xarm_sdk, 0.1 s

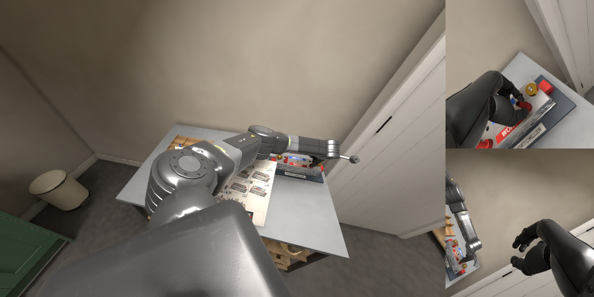R 481 -30 582, 38 55 -74, -9 82 56, 14, tips 15 32 124, 24 61 126, 6 61 125, -10 40 66, -21 39 60. L 657 355 98, 1 3 -100, -76 -65 -3, 5, tips 14 -32 125, 16 -59 125, 7 -45 63, -10 -43 56, -22 -42 51. Base. Head 67 44. Camera 27 76 701, 27 66 -70, 92 -39 -1
right.set_servo_cartesian([480.9, -30.2, 581.9, 143.1, 21.5, 170.9])
right.set_gripper_position(122)
right.move_thumb(15.3, 32.4, 124.4)
right.move_index(24.2, 60.9, 125.8)
right.move_middle(6.2, 61.5, 125.0)
right.move_ring(-9.9, 40.5, 65.9)
right.move_little(-21.0, 38.8, 59.8)
left.set_servo_cartesian([656.6, 355.1, 98.2, -178.2, 0.9, -49.7])
left.set_gripper_position(40)
left.move_thumb(14.2, -32.2, 124.7)
left.move_index(16.1, -58.8, 124.9)
left.move_middle(6.6, -44.6, 62.7)
left.move_ring(-10.1, -43.1, 55.6)
left.move_little(-21.9, -42.0, 50.7)
base.move(0.0, 0.0, 0.0)
head.move(67.1, 44.4)

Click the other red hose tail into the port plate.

right.set_servo_cartesian([480.9, -30.2, 581.9, 143.1, 21.4, 170.9])
right.move_thumb(15.3, 32.5, 124.4)
right.move_ring(-10.0, 40.7, 66.1)
right.move_little(-20.7, 38.8, 59.8)
left.set_servo_cartesian([656.4, 355.1, 97.9, -178.2, 0.9, -49.7])
left.set_gripper_position(100)
left.move_thumb(14.2, -27.5, 123.9)
left.move_index(15.1, -64.5, 125.2)
left.move_middle(6.6, -44.1, 66.2)
left.move_ring(-10.1, -41.6, 58.6)
left.move_little(-21.9, -41.0, 53.2)
